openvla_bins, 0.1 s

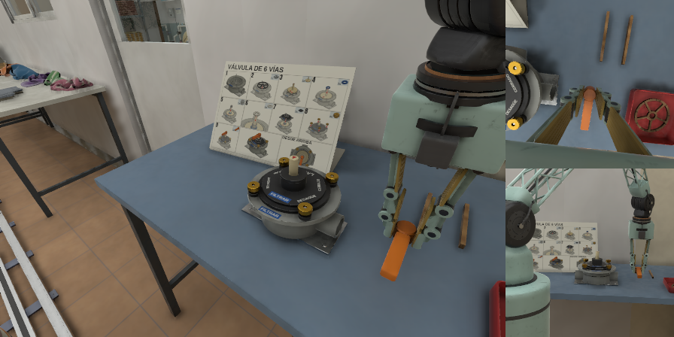R 261 100 417, 12 79 60, 78 29 -55, 31. Base. Camera 406, -6 -84 -54

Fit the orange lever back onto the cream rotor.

114 116 130 127 128 129 30 128 128 128
